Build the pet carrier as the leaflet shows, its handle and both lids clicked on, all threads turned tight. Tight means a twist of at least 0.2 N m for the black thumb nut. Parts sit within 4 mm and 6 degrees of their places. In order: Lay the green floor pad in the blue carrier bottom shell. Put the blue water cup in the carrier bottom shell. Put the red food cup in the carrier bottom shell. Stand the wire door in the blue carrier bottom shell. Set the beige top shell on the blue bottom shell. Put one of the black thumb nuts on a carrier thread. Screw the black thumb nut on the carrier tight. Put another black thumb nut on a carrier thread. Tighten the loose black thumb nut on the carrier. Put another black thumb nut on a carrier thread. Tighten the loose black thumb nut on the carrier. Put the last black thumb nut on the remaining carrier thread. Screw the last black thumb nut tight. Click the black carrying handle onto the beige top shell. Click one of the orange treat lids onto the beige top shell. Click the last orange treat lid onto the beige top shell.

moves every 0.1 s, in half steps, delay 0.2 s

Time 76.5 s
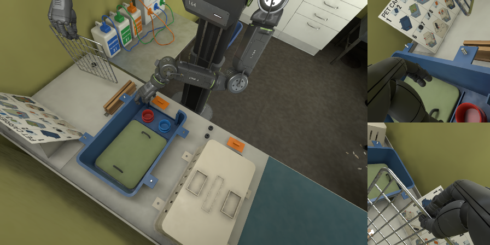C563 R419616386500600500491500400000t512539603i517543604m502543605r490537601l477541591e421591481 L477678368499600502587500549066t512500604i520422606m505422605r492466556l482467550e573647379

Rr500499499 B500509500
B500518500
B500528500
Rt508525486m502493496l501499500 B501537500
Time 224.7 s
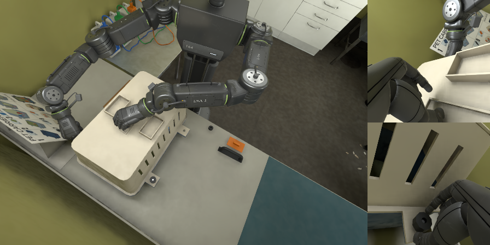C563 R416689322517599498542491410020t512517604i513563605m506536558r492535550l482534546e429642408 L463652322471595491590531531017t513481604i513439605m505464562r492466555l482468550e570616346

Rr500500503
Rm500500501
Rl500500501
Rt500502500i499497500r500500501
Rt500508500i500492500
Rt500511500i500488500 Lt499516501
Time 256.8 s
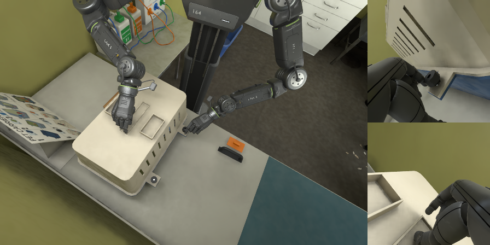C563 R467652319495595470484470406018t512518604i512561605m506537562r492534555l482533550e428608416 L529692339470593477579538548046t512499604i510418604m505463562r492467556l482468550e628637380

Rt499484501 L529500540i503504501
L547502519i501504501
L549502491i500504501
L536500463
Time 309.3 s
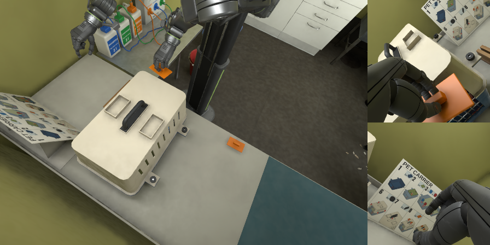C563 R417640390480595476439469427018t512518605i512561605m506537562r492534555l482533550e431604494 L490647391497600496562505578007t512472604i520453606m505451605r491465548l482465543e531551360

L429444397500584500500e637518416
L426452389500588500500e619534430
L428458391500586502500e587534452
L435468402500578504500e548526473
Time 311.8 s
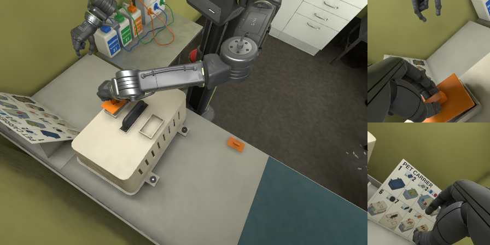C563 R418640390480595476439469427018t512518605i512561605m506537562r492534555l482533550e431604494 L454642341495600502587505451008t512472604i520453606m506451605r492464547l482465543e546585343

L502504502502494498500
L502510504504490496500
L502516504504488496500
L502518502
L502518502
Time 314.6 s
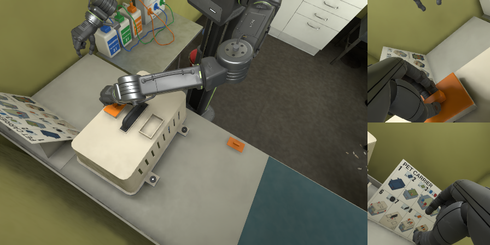C563 R418640391480595476440469427018t512518605i512561605m506537562r492534555l482533550e431604493 L454649342497600504590504457007t513472603i520453605m505451605r492464547l482465543e544589344

L500502498
hold
L500502500
hold
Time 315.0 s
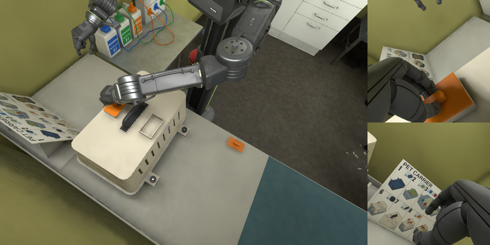C563 R417640390480595476439469427018t512518605i512561605m506537562r492534555l482533550e431604493 L453648342498600504590504457007t514473604i520453605m505452605r492464547l482465543e544589345

hold
hold
L504494502t500494499i499503499m500502499
L506482502t500499500i500501500m500501500
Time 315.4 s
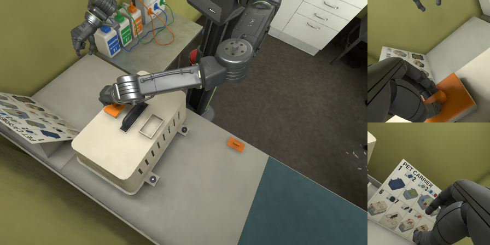C563 R418640390480595476439469427018t512518605i512561605m506537562r492534555l482533550e431604494 L453648342498600504590504457007t513473604i520453605m505452605r492464547l482465543e545588344

L514460501500498500500t500501500i500499500m500499500
L526436500500494500500t500502500i500499500m500499500
L556424498500484500500t500502499i500498499m500498499
L586426498500476502500t500506500i500491500m500493500r500501503l500500502
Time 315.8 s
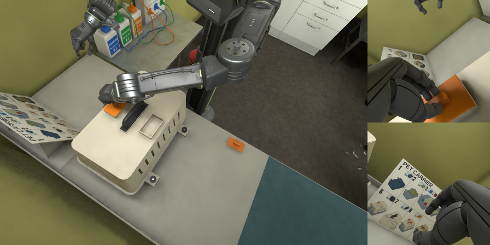C563 R417640390480595476439469427018t512518605i512561605m506537562r492534555l482533550e431604494 L455643341498600504591503458010t513474604i520452606m506451605r492464547l482465543e547585343

L618446496500466502500t500504500i500492500l500501503
L640468494500460500500t500502501r500502506l500501505
R502500500 L652494496500456500500r500501503l500501504
L656512495502456500500
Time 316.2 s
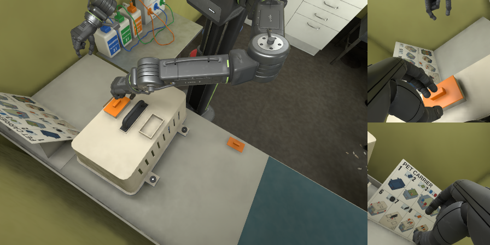C563 R418640390480595476440469427018t512518605i512561605m506537562r492534555l482533550e431604494 L474633340496600502597504477022t513478604i520444606m506444605r492466551l482466547e567575337

L656530497502456500500r500500502
L654544497502456500500l501500501e646510522
L650556498500456500500
L648562498500456500500r500500502
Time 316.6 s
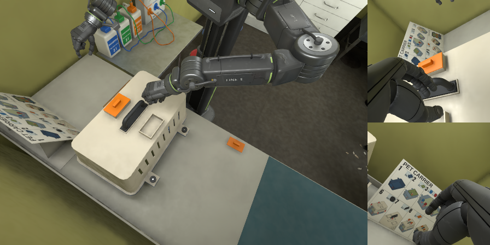C563 R418640390480595476440469427018t512518605i512561605m506537562r492534555l482533550e431604494 L500638339495600501600505503021t513478605i520443606m506444605r492466554l482467549e594573338

L644568498500456498500l500500501
L642574498500456498500
L636580497500458498500
L630588497500462498500
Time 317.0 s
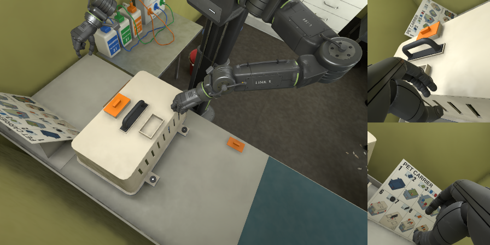C563 R418640390480595476439469427018t512518605i512561605m506537562r492534555l482533550e431604494 L523650338495600500596505528021t513478605i520443606m506444605r492466555l482467550e616581346

L626594497500462498500
L624598497500464498500e560510550
L624600497498464500500e545502539
L624600497498464500500e528494524
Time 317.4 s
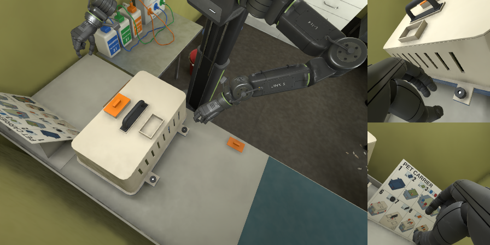C563 R418640390480595476439469427018t512518605i512561605m506537562r492534555l482533550e431604494 L542663337495600499589505546021t513478605i520443606m506444605r492466555l482467550e630585357

L624600497498464498500e513494513
L622598498500464498500e502496502
L622600498500464498500e493504490
L620600498498464500500e483514481
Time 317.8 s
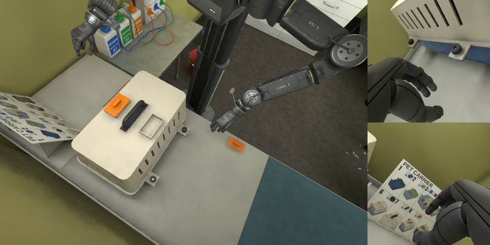C563 R418640390480595476439469427018t512518605i512561605m506537562r492534555l482533550e431604494 L565683336496600498575505565021t513478605i520443606m506444605r492466555l482467550e634584360

L620600498498464500500
L618598498498464502500
L612592498498466500500
L602584499498468500500e469550482
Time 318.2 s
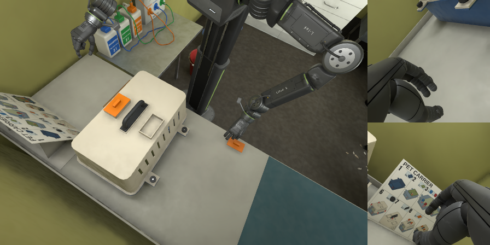C563 R418640390480595476439469427018t512518605i512561605m506537562r492534555l482533550e431604493 L583698335497600496562505578021t513478605i520443606m506444605r492466555l482467550e631587357

L580566499498474500500e479546491
L558546500500482500500
L532526500
hold
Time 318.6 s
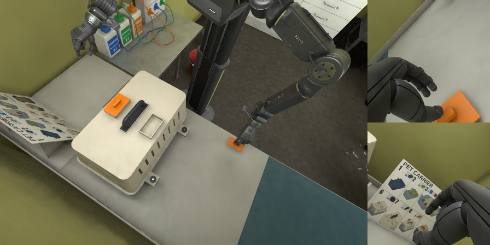C563 R418640390480595476439469427018t512518605i512561605m506537562r492534555l482533550e431604494 L598710334497600496549505587021t513478605i520443606m506444605r492466555l482467550e626595355

L504502502498498498500
hold
hold
L500498502500500500500
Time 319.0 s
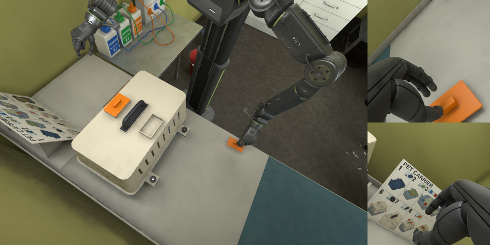C563 R418640390480595476439469427018t512518605i512561605m506537562r492534555l482533550e431604493 L599711334498600495548505588021t513478605i520443606m506444605r492466555l482467550e626596355

L500506502t500503500i500497500m500497500
L498516502
L498530502
L496540502500498500500
L496542502
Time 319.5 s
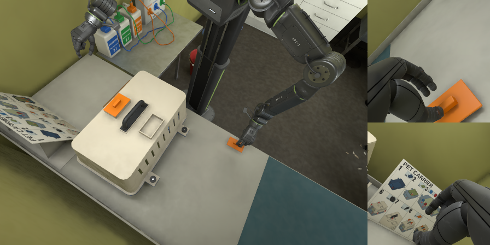C563 R418640390480595476439469427018t512518605i512561605m506537562r492534555l482533550e431604493 L599713334498600495548505588026t513480605i520441606m506441605r492466555l482467550e625598354

L498534502
L500520502e494522504
hold
hold
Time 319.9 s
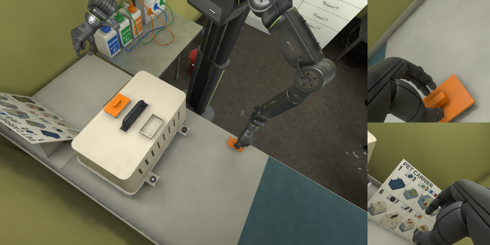C563 R418640390480595476439469427018t512518605i512561605m506537562r492534555l482533550e431604493 L599719334497600495547505588027t513481605i520440606m506441605r492466555l482467550e622604354

hold
hold
hold
hold
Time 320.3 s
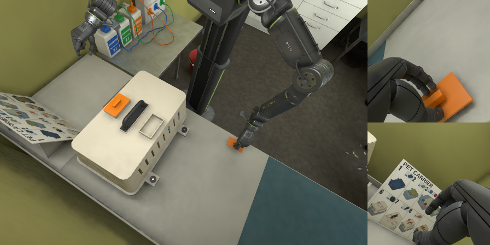C563 R418640390480595476439469427018t512518605i512561605m506537562r492534555l482533550e431604494 L599720334498600495547505588027t513481605i520440606m506441605r492466555l482467550e622605354

hold
L500500502
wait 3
Lt500495500i500504500m500503500
Lt500493500i500506500m500505500
Li500506500m500505500
L500498502t500494500i500506500m500505500
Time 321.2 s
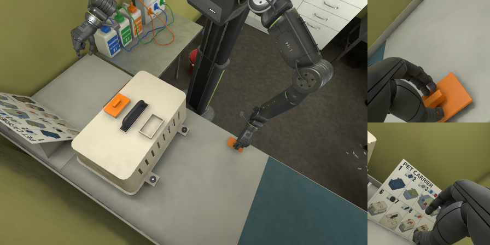C563 R418640390480595476439469427018t512518605i512561605m506537562r492534555l482533550e431604493 L599720334498600495547505588021t513477605i520443606m506443605r492466555l482467550e622605355

Lt500495500i500506500m500505500
Lt500495500i500506500m500505500
Lt500496500m500505500
Lt500496498i499503499m500501499
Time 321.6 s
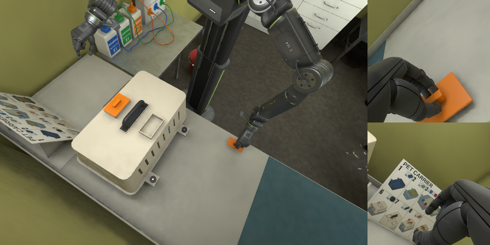C563 R418640390480595476439469427018t512518605i512561605m506537562r492534555l482533550e431604493 L599720334498600495547505588009t513472605i521450606m506449606r492466555l482467550e622605354

Lt501491497i499504498m499503498r500500499l500500499
Lt501486495i498506497m499504497r500500497l500500498
L500496502t502487496l501500498
L498488502i499507498m500505498l501500498
